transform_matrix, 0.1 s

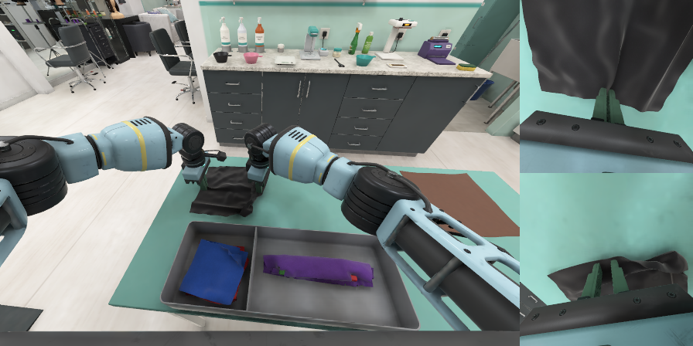R 605 -2 837, 1 1 -100, -95 31 -1, 18. L 611 201 834, 0 -1 -100, -99 12 0, 2. Base. Head 0 46. Camera 179 0 1346, 70 0 -72, 0 -100 0
right matrix: -0.313 -0.950 0.011 0.605 -0.950 0.314 0.006 -0.002 -0.009 -0.009 -1.000 0.837; gripper: 0.018
left matrix: -0.118 -0.993 -0.001 0.611 -0.993 0.118 -0.010 0.201 0.010 0.000 -1.000 0.834; gripper: 0.002
base: 0.000 0.000 0.000
head: -0.001 0.801

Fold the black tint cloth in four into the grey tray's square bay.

right matrix: -0.314 -0.949 0.011 0.605 -0.950 0.314 0.006 -0.002 -0.009 -0.008 -1.000 0.835
left matrix: -0.118 -0.993 -0.005 0.610 -0.993 0.118 -0.011 0.201 0.011 0.004 -1.000 0.830; gripper: 0.003
